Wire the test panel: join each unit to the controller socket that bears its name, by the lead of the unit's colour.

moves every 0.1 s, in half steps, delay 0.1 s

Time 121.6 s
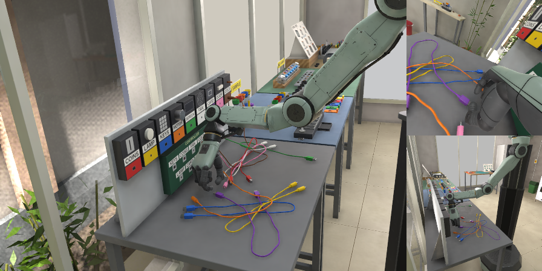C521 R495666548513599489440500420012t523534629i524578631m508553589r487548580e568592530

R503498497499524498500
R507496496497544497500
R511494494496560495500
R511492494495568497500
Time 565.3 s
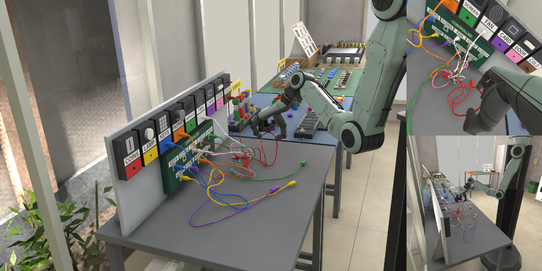C521 R555645604500600499413500548037t520519635i520599637m507552590r487548579e609612515

R550524539505532503500t502494508i501500507
R542528535507532505500
R537530532508532506500t501499501
R535532530511530507500t501499500
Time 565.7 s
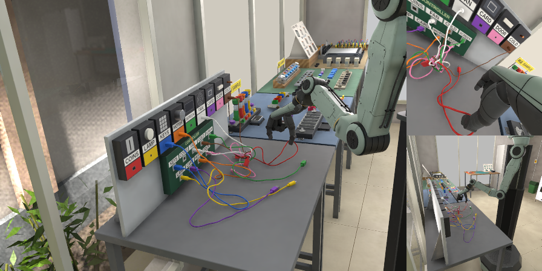C521 R567650613497600503427496568049t520510649i519604650m507552590r487548579e612612512

R535530530511530507500t499499499
R535532530509532505500
R535532530511532504500t499500500
R533530530511532504500
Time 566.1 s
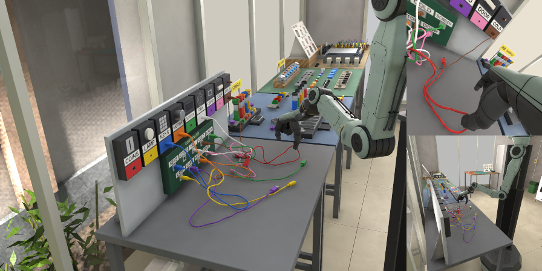C521 R575657620493599510446488583050t520509648i519603650m507552590r487548579e614613508

R530528530512530505500
R526524528514526504500
R520518525514522504500
R513512523514518504500
